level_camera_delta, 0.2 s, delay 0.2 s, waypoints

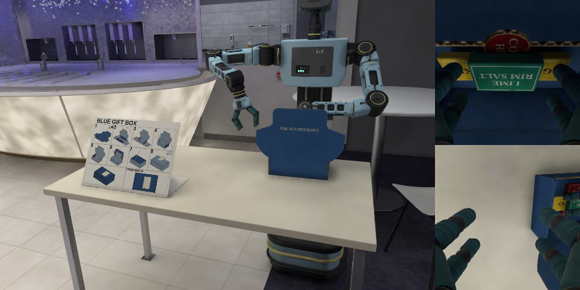R 125 425 1554, 25 96 -9, 91 -26 -33, 63, tips 19 -40 131, 19 40 131, -19 40 131, -19 -40 131. L 347 552 1439, -14 91 -39, 94 0 -34, 91, tips 18 54 131, 19 -53 131, -19 -53 131, -19 53 131. Base. Camera 612, -1 32 95, 100 4 0

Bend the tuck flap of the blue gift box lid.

R500500500500501501501t500500500i500500500m500501500r500500500 L537435509511500496499t500500500i500500500m500499500r500501500 B500501500
